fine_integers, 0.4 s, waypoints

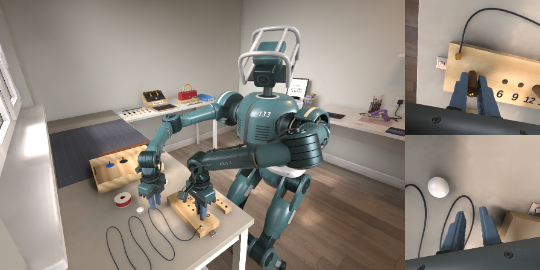R 565 -102 27, 0 0 -100, -90 -44 0, 22. L 465 78 57, -1 1 -100, 0 -100 -1, 15. Base. Camera 789 539 604, -55 -74 -39, -80 60 -3
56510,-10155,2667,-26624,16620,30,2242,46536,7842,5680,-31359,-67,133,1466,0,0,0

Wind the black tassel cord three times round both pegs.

56312,-10271,937,-26622,16621,29,2242,46536,7832,5679,-31365,-69,121,3766,-17,-17,1
